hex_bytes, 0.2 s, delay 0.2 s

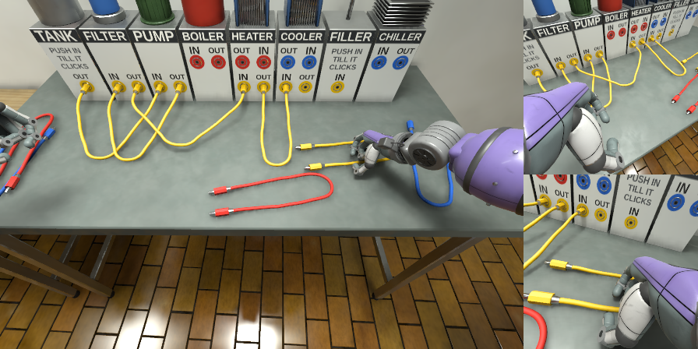R 237 495 428, -37 93 3, 8 0 100, 16, tips 17 25 107, 17 69 107, 6 43 74, -10 40 66. L -402 310 282, 41 87 -26, -18 -21 -96, 16, tips 17 -25 106, 17 -69 108, 6 -43 74, -10 -40 66. Base. Head 0 52. Camera 502, 0 79 62, 100 0 0

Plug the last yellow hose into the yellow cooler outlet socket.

8108027DD800800800D55800800800800800800800800800800800800800800800800800800D5C800800800800800800800800800800800800800800800800800
